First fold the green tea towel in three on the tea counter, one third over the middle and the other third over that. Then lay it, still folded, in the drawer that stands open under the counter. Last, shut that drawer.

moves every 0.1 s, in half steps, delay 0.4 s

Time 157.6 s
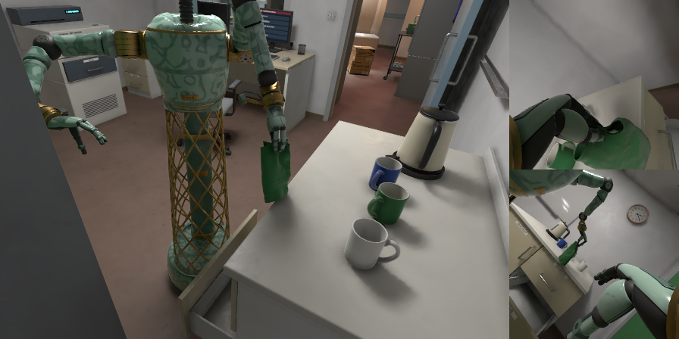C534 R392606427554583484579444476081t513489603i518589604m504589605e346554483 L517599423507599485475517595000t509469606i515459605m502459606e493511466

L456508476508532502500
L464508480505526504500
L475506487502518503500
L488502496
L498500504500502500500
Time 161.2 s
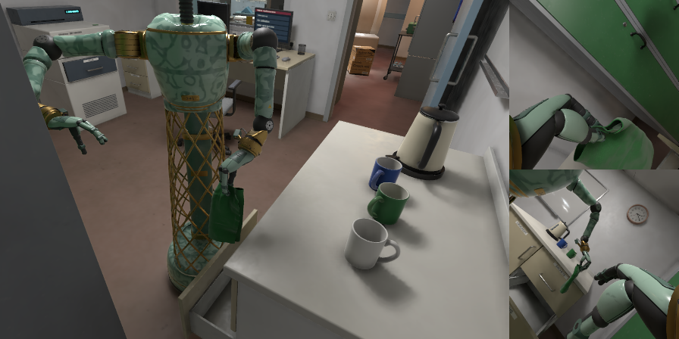C534 R392606427554583484579444476081t513489603i518589604m504589605e346554483 L487619401485597480556525579000t509469606i515459605m502459606e508536454

R502500503 L502502503
R502504503 L502506503
R502512503e502512492 L500512504e499516498
R502518503e501522494 L500520504e499524498
R502524503e501528494 L502526503e499530498
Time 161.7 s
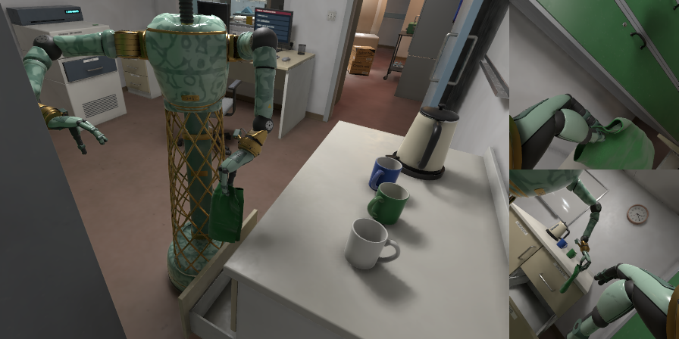C534 R392606427554583484579444476081t513489603i518589604m504589605e346554483 L487619401485597480556525579000t509469606i515459605m502459606e508536454

R502530503e502532492 L502530503e499536498
R502536503e502534489 L500536504e499542498
R502542503e503534486 L500544504e498546497
R501542502e503534486 L502544503e498548497
R502540503e502536489 L502540503e498544497
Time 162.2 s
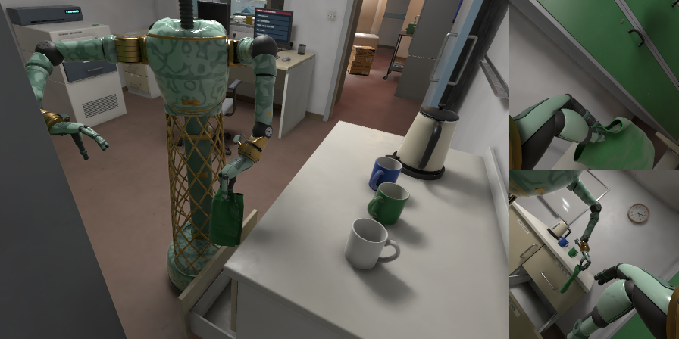C534 R392611428554583484579444476081t513489603i518589604m504589605e346558483 L487625401485597480556525579000t509469606i515459605m502459606e508540454

R502534503e503536493 L500534504e497538499
R502532503e501536494 L500532504e497538499
R502534503e501538494 L500534504e499540498
R502536503e502536492 L502538503e499544498
R502534503e502536492 L501538502e499542498
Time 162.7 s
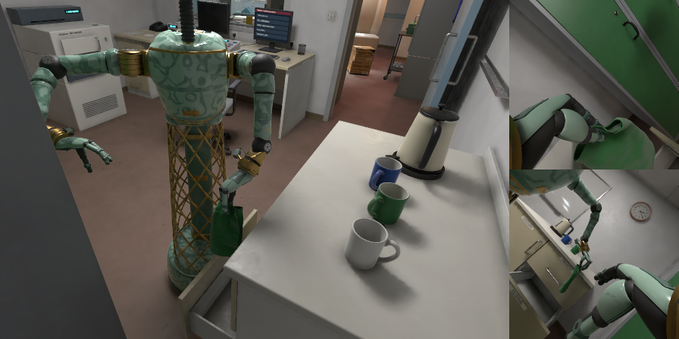C534 R392623428554583484579444476081t513489603i518589604m504589605e347568482 L487636401485597480556525579000t509469606i515459605m502459606e508552454

R502536503e502536492 L501538502e499542498
R502536503e502536492 L500536504e499540498
R501532502e501534494 L500532504e497536499
R502532503e501534494 L502532503e497538499
R502534503e501536494 L502534503e497540499
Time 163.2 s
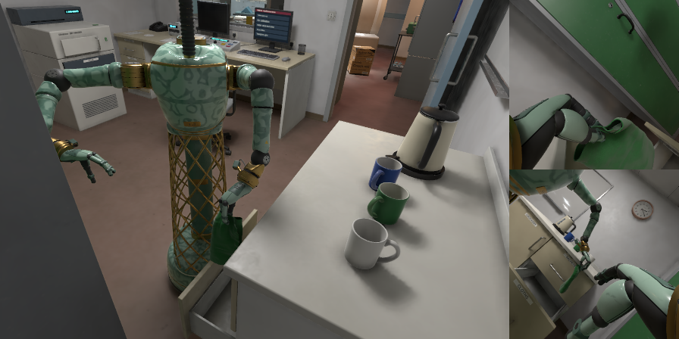C534 R392634428554583484579444476081t513489603i518589604m504589605e347580482 L487648401485597480556525579000t509469606i515459605m502459606e508564454

R502538503e502538492 L499540503e499544498
R502538503e502538492 L499542503e499544498
R501538502e502536492 L502538503e499542498
R501534502e501536494 L502534503e497538499
R502532503e501538494 L500534504e497538499
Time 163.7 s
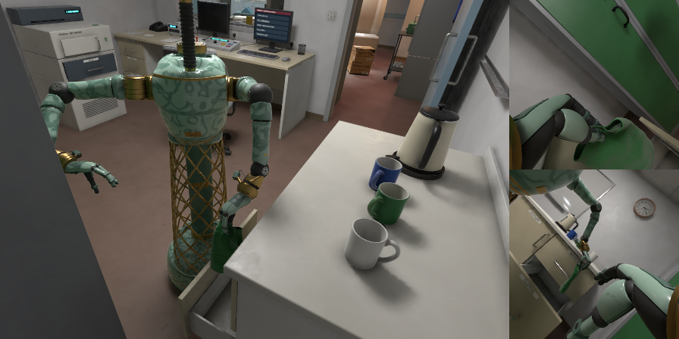C534 R392645428554583484579444476081t513489603i518589604m504589605e347591482 L487658401485597480556525579000t509469606i515459605m502459606e508574454

R502534503e501538494 L500536504e500540500
R502540503e502538492 L501540502e499546498
R502540503e502538492 L501542502e499546498
R501538502e503538493 L499540503e499542498
R501536502e503536493 L500536504e499540498
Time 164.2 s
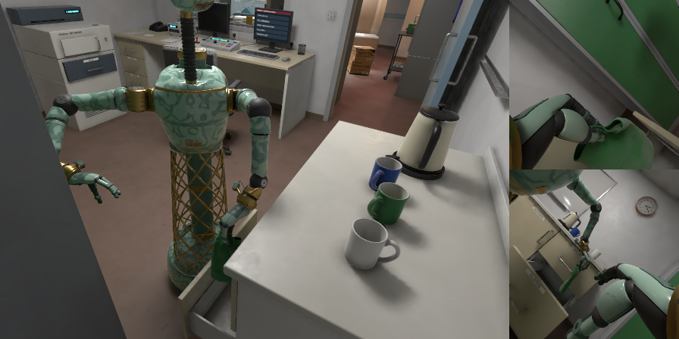C534 R392654427554583484579444476081t513489603i518589604m504589605e347599482 L487667402485597480556525579000t509469606i515459605m502459606e508582454

R502532503e501534494 L502532503e497536499
R502532503e501534494 L502534503e497538499
R502534503e501536494 L501536502e499540498
R502534503e503536493 L499536503e500540500
R501534502e501536494 L500534504e500538500
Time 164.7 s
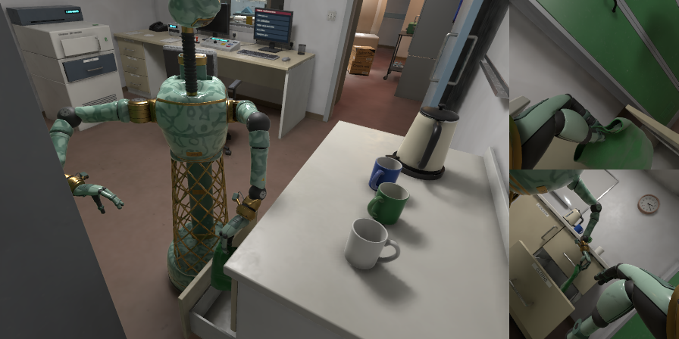C534 R392665427554583484579444476081t513489603i518589604m504589605e347610482 L487678402485597480556525579000t509469606i515459605m502459606e508593454

R501536502e503538493 L502536503e497540499
R502538503e503538493 L501538502e497544499
R502538503e501540494 L499540503e499544498
R501538502e501540494 L501540502e499544498
R501538502e501538494 L502538503e499542498
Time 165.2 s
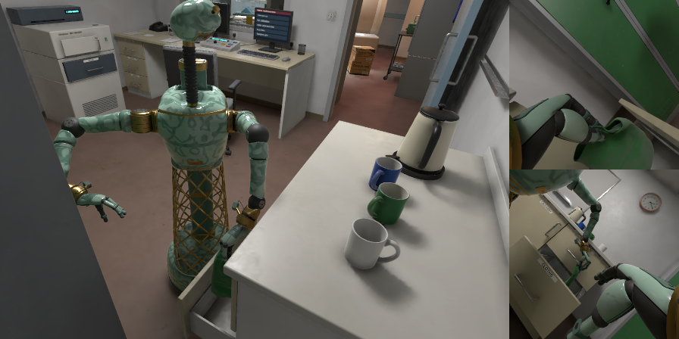C534 R392675427554583484579444476081t513489603i518589604m504589605e347620482 L487688402485597480556525579000t509469606i515459605m502459606e508603454

R502536503e501538494 L500538504e499542498
R502536503e501536494 L499538503e499540498
R501534502e502534492 L501536502e499540498
R501532502e501534494 L501532502e499536498
R501530502e501534494 L502530503e498534501
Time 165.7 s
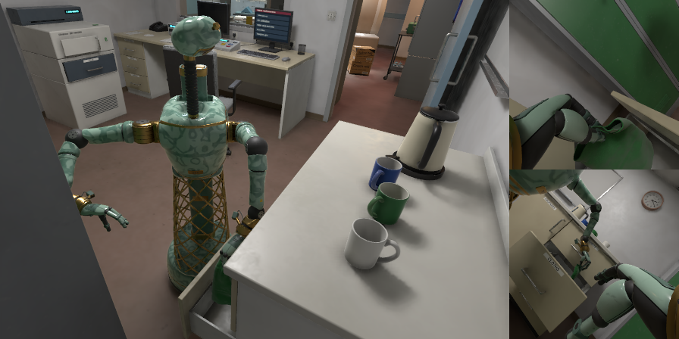C534 R392686427554583484579444476081t513489603i518589604m504589605e347631482 L487699402485597480556525579000t509469606i515459605m502459606e508614454

R502532503e501534494 L500532504e498536501
R502530503e501536497 L499532503e498536501
R501524502e499538503 L501526502e498532501
R501518502e500528500 L501518502e498524501
R502512503e501514494 L499512503e499516498
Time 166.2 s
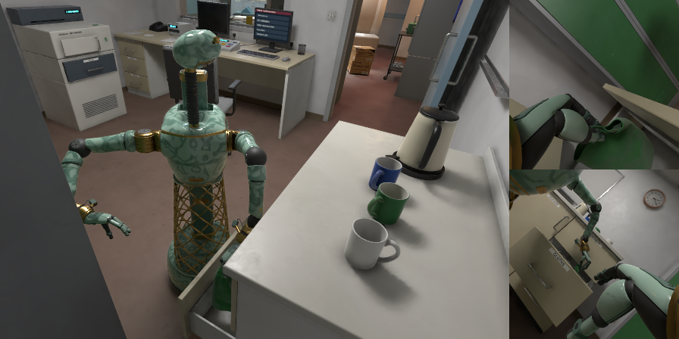C534 R392695428554583484579444476081t513489603i518589604m504589605e347641482 L487708402485597480556525579000t509469606i515459605m502459606e508624454

hold
hold
hold
hold
hold
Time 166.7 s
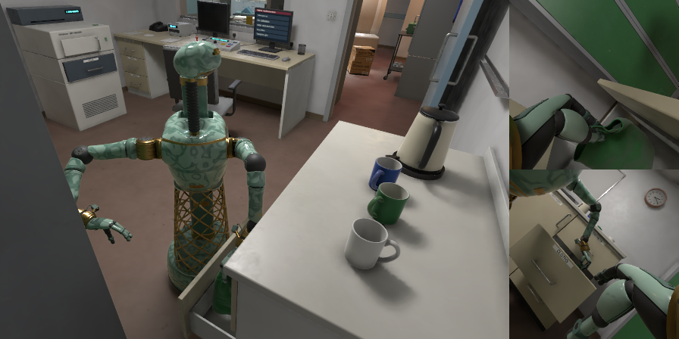C534 R392701428554583484579444476081t513489603i518589604m504589605e346649483 L487714402485597480556525579000t509469606i515459605m502459606e508631454

hold
hold
hold
L501502502
L497512495496500500500
L494524490494498502500
